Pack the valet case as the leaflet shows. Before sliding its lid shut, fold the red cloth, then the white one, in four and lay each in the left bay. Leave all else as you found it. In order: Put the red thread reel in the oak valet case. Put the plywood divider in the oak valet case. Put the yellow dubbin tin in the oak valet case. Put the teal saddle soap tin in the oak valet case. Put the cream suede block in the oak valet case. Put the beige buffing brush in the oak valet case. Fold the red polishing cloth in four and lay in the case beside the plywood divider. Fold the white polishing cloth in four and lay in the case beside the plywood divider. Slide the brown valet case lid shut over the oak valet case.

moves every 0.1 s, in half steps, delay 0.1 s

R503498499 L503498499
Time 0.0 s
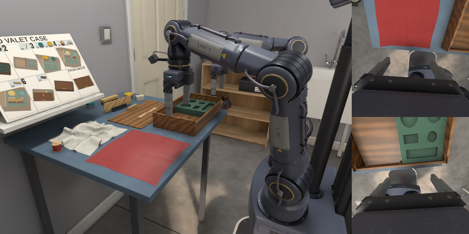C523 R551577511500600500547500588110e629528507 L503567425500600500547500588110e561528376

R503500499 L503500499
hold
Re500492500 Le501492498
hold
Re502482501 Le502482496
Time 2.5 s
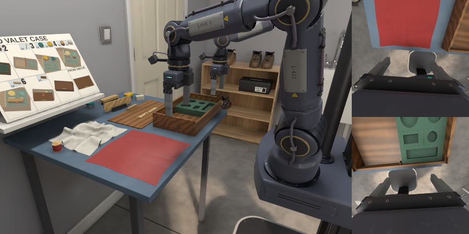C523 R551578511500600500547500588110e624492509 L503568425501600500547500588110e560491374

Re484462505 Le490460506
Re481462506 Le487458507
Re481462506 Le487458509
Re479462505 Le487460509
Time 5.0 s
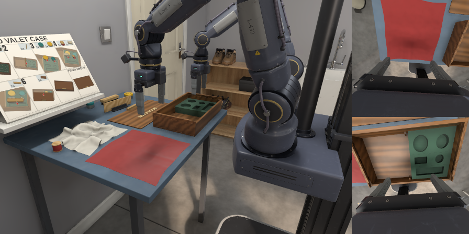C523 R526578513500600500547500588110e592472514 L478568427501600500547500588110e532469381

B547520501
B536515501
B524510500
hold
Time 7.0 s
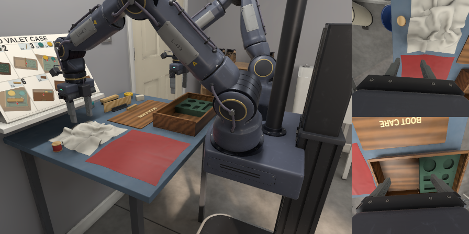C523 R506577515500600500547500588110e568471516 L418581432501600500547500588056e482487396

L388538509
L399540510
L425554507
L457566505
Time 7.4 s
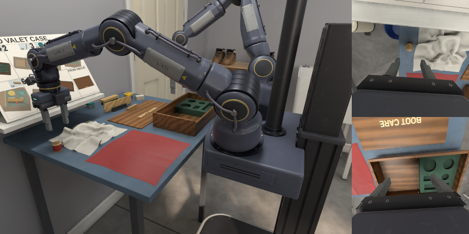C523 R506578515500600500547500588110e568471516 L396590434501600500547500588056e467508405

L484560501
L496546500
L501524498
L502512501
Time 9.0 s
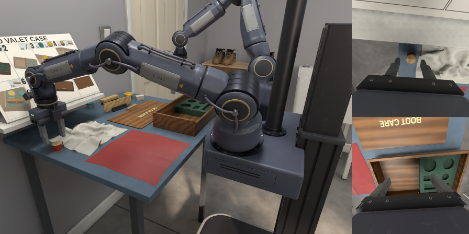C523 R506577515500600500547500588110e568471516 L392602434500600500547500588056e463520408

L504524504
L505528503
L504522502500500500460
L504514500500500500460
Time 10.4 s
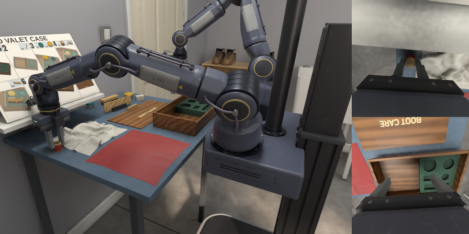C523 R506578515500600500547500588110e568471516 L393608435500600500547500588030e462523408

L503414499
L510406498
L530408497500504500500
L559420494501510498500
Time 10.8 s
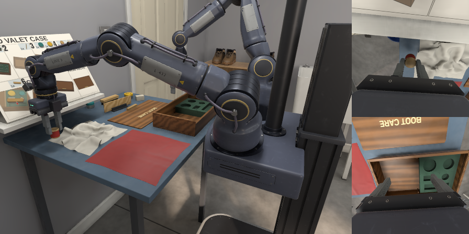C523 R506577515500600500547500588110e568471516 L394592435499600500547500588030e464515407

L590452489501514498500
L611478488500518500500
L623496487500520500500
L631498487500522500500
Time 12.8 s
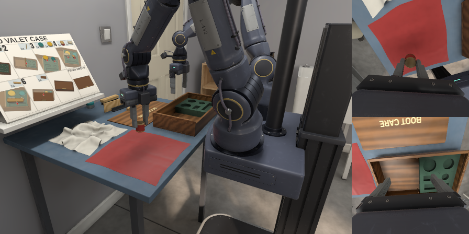C523 R506577515500600500547500588110e568472516 L471583427500600500580500560030e507470383

B492477516
L505496503 B488466523
B485456529
B483449535
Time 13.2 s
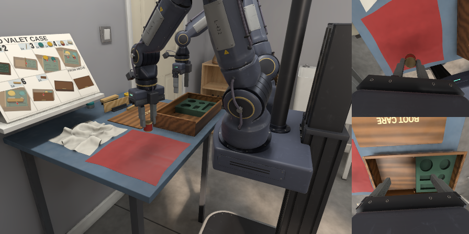C523 R510577518500600500542500591110e571471522 L480583429500600500577500564030e516470386

B481443539
B479437543
B479434544
B479433546
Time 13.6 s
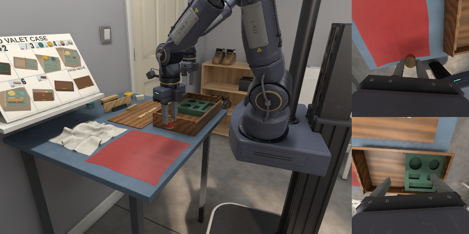C523 R518577528500600500532500595110e579472537 L499583436500600500569500572030e538470397

B479434546
B479437543
B480440540
B482446536
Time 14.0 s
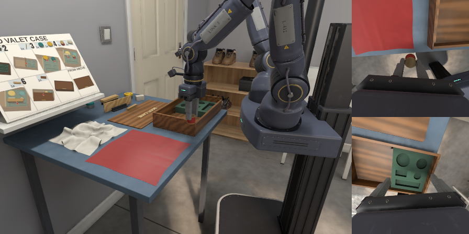C523 R526578540500600500519500598110e585472557 L519583446500600500559500581030e562470412

B485455531
B488465525
B491474518
B494485510
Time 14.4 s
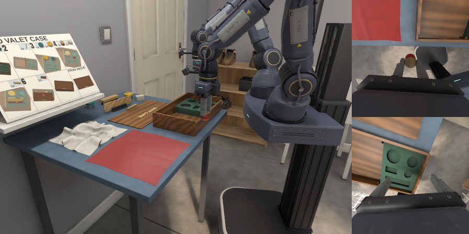C523 R530578548500600500511500599110e588472571 L531583454500600500552500585030e579470425

B497493505
B499496506
B498494511
B496490519
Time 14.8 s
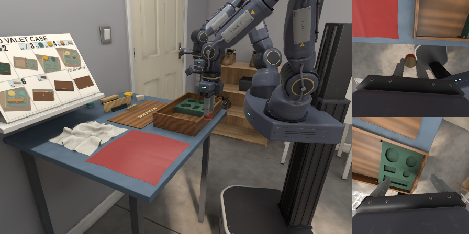C523 R531578549500600500509500600110e588472574 L533583455500600500550500587030e583470428

B494486526
B493481533
B492477539
B491473547
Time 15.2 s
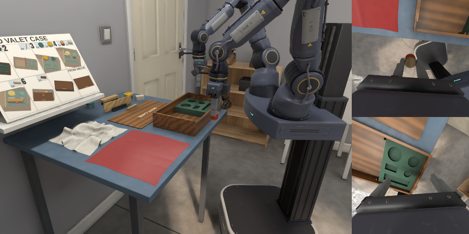C523 R530577547500600500501500600110e586471577 L540583453500600500543500590030e591470430

B490471553
B489467558
B488463565
B487461569
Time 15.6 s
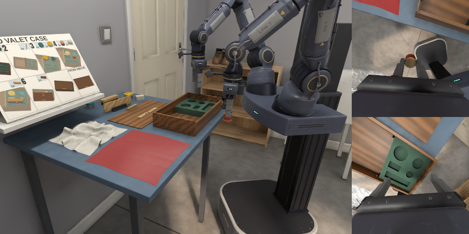C523 R529577543500600500485500599110e580472581 L554583452500600500529500596030e606470437

B487458573
B486456577
B485453582
B485452584
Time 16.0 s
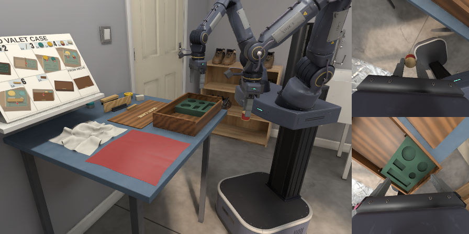C523 R529578538500600500465500594110e570472585 L572583454500600500508500600030e626470450

B485450586
B485450588
B485451587
B484449590
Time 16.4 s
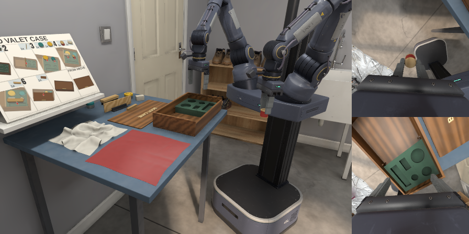C523 R530577532500600500443500582110e559472588 L592583461500600500483500599030e645470470

B484448590
B484449588
B485450586
B485452584
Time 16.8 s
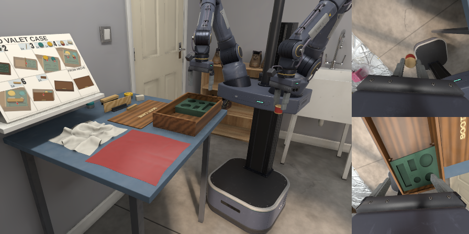C523 R532577526500600500424500565110e546472587 L611583474500600500458500591030e660470496

B485453582
B486455579
B487457576
B487459572
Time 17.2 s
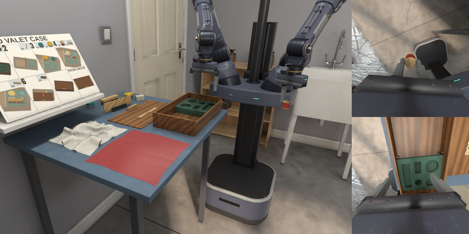C523 R536577521500600500411500545110e535472584 L625583489500600500438500579030e667470522

B487462567
B488465562
B489469555
B490471550
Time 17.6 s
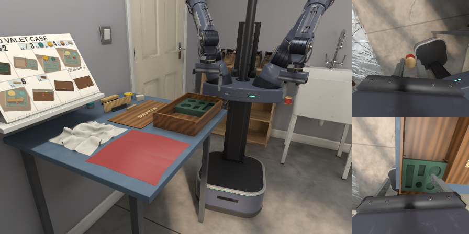C523 R540577518500600500404500528110e527472580 L633583503500600500425500566030e669470544

B492475544
B493479537
B494483530
B495487523
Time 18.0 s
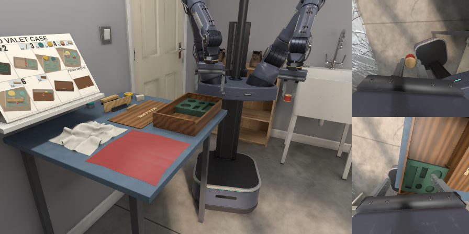C523 R542578516500600500401500516110e521472575 L636583512500600500417500556030e667470559

B497491516
B498496509
hold
hold
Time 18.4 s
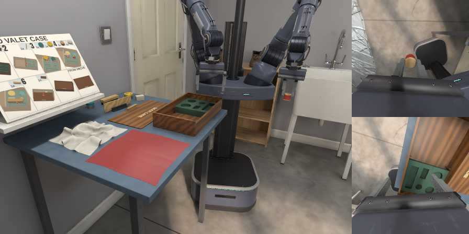C523 R543578516500600500401500512110e520472574 L638583516500600500415500553030e666470565

hold
hold
R475502510500502500460
R449504517500506500460
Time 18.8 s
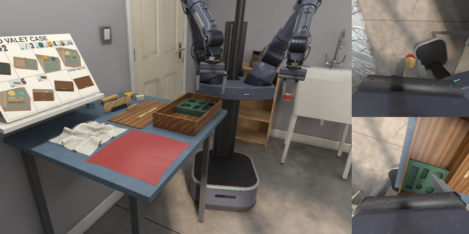C523 R543578516500600500401500512110e520472574 L638583516500600500415500553030e666470565

R418508526500512500460
R397508531500514500460
R383510538500514500460
R378512538500516500460
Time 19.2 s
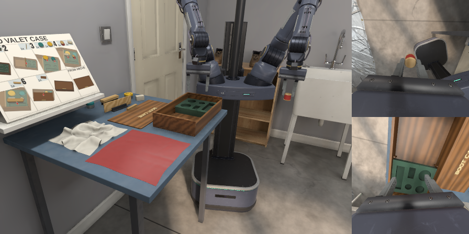C523 R525579521500600500402500520071e515471580 L638583516500600500415500553030e666470565

R376512539499516502460
R377512537499516502470
R381510537500514500500
R376510539500516500500
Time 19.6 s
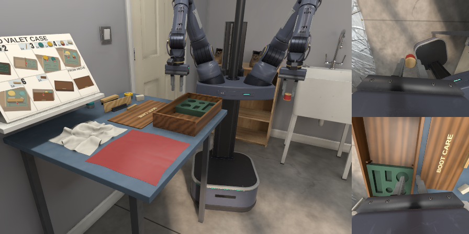C523 R500582529500600500405500530029e510471586 L638583516500600500415500553030e666470565

R376510539499516502500
R381512537499516502500
R380512539502516501500
R381512537502514501500
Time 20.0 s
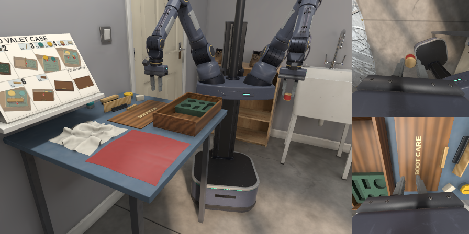C523 R474585536501600500409501541029e505473587 L638583516500600500415500553030e666470565

R381510537499514502500
R378512538499516502500
R380510539499516502500
R381512537499516502500
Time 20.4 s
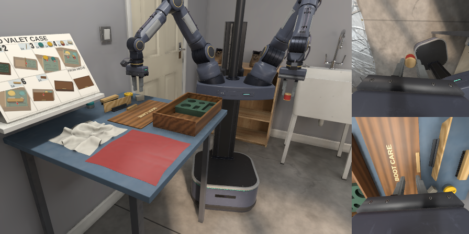C523 R450587543500600500414500551029e497479584 L638583516500600500415500553030e666470565

R388518536500514500500
R403526530500512500500
R442532518499508502500
R478534509
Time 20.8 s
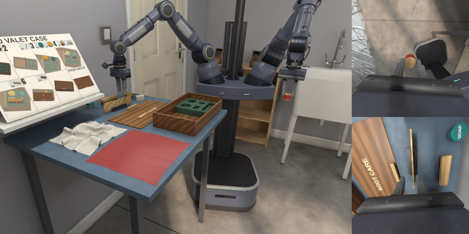C523 R428592550501600500419501559029e486489581 L638583516500600500415500553030e666470565

R499524502
R504512502
hold
hold
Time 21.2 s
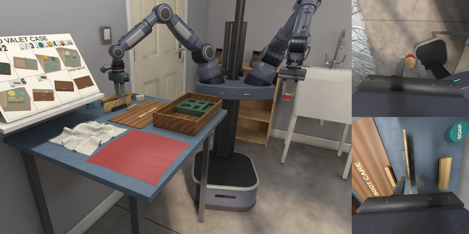C523 R426597550500600500419500559029e483493580 L638583516500600500415500553030e666470565

hold
hold
hold
R504496502
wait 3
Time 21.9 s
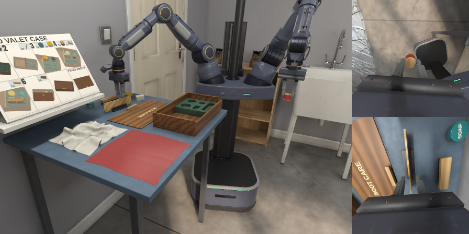C523 R427596550500600500419500559029e484492580 L638583516500600500415500553030e666470565

R504510502
R506522501
R508528502
R505522503500500500471
R504516502
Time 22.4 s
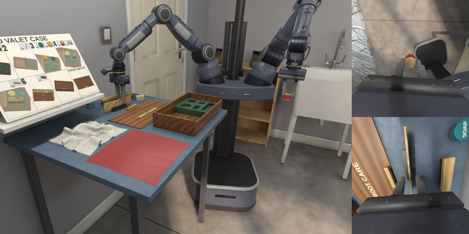C523 R427600550500600500419500559029e483494579 L638583516500600500415500553030e666470565

R502508501
hold
hold
hold
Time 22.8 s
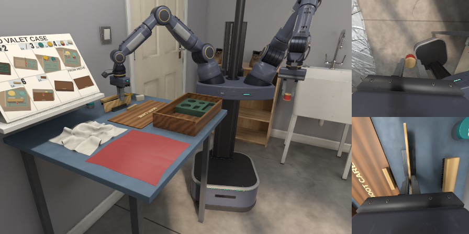C523 R428603550500600500419500559005e482495578 L638583516500600500415500553030e666470565

hold
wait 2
R502472501
R502444501
R504418502
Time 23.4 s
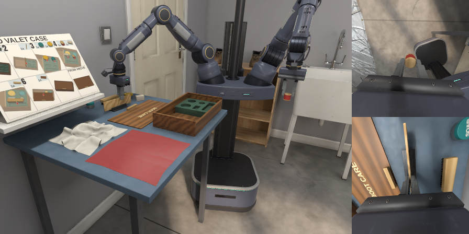C523 R427599550500600500419500559004e483494579 L637583516500600500415500553030e666470565

R509410500500498500500
R528412494500488500500
R553432484501472498500
R585460473501454498500
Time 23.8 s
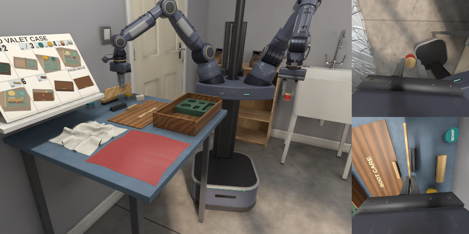C523 R431582549500600500416500554004e489486583 L638583516500600500415500553030e666470565

R607484464500440500500
R623494459500434500500
R625498460500432500500
R625498460500432500500
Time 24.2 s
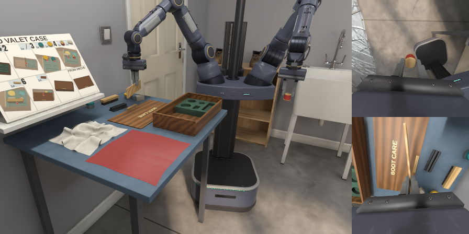C523 R453579541500600500401500515004e498477587 L638583516500600500415500553030e666470565

R623498459501432498500
R622498458501432498500
R623498459500432500500
R625498460498432499500
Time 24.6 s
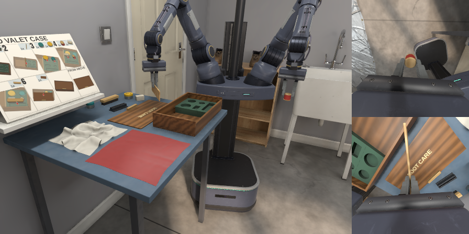C523 R478579533500600501406500466004e504473589 L638583516500600500415500553030e666470565

R623498459498434499500
R621500460501434498500
R621500460501434498500
R601508468500444500500
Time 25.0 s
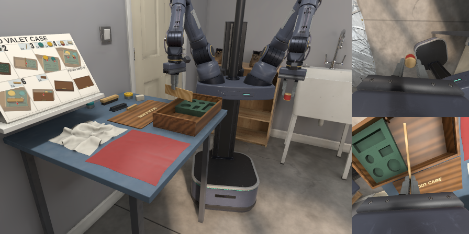C523 R504579524500600500433500426004e507472587 L638583516500600500415500553030e666470565

R572518478498460499500
R539528488498478499500
R515532496
R502526501
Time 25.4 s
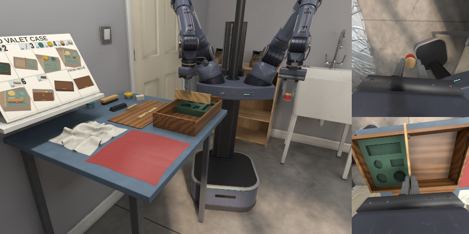C523 R517584519500600500453500412004e508474580 L638583516500600500415500553030e666470565

R499512502
hold
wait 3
R499500502
hold
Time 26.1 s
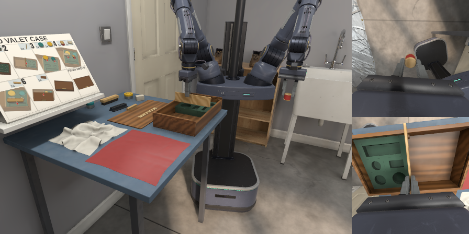C523 R517586519500600500453500412004e507475577 L638583516500600500415500553030e666470565

hold
hold
R501498503
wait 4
R498498504
R496500507
R496502507
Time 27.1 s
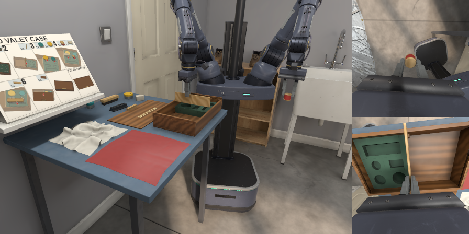C523 R516586520500600500453500412004e507475577 L638583516500600500415500553030e666470565

R497504505
R498506504
R499508502
R501510503
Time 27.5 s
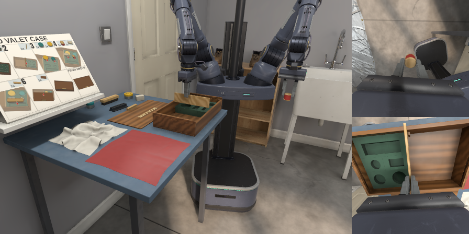C523 R516588520500600500453500412004e507475578 L638583516500600500415500553030e666470565

R501508503
R501508503
R500508500
R500510500
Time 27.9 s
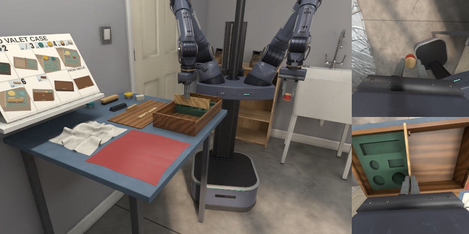C523 R516590521500600500453500412004e507476576 L638583516500600500415500553030e666470565

R499510502
R501508503
R501502503
hold
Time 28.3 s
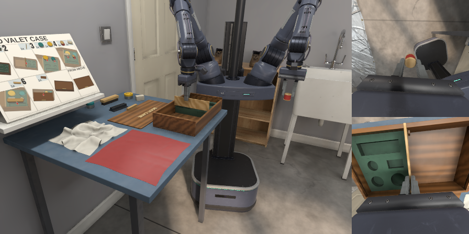C523 R516592520500600500453500412004e506477575 L638583516500600500415500553030e666470565

hold
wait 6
R503502499500498500500
R503506499
R503510499
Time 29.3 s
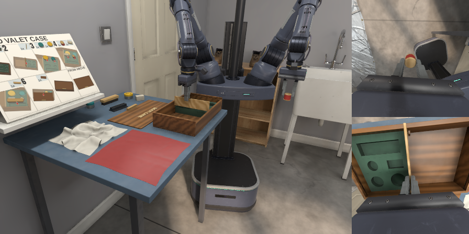C523 R516592520500600500454500411004e506477574 L638583516500600500415500553030e666470565

R499510502
R501512503
R501510503
R501510503
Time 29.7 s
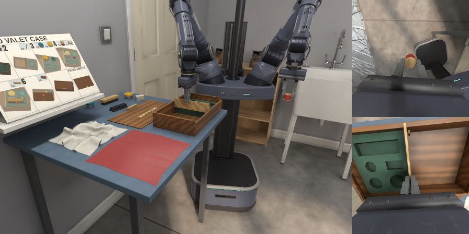C523 R516595520500600500454500411004e506478572 L638583516500600500415500553030e666470565

R499510502
R499510502
R502510501
R502510501
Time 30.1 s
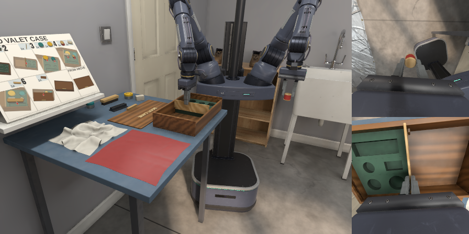C523 R516597520500600500454500411004e506479571 L638583516500600500415500553030e666470565

R501510503
R499510502
R501510503e491510491
R501510503
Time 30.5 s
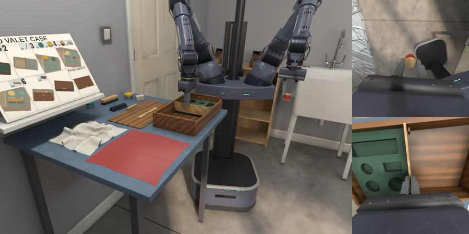C523 R516599520500600500454500411004e506480569 L638583516500600500415500553030e666470565

R501510503
R499512502
R502510501
R502510501
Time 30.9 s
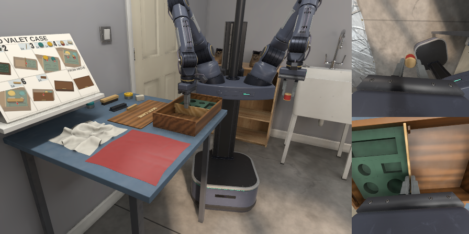C523 R516602520500600500454500411004e504481568 L638583516500600500415500553030e666470565

R501508503
R501498503
hold
hold
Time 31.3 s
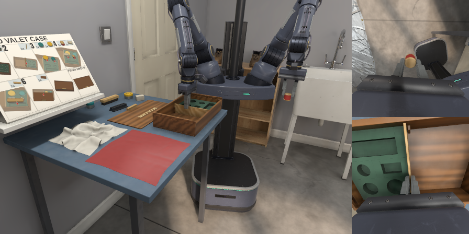C523 R516602520500600500454500411004e504482567 L638583516500600500415500553030e666470564

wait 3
R499498502500500500510
R499498502500500500508
hold
R502500501
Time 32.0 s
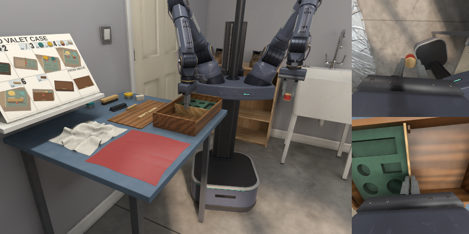C523 R516602520500600500454500411010e504482567 L638583516500600500415500553030e666470565

R502494501
R502478501
R498458504
R491436509500502500500
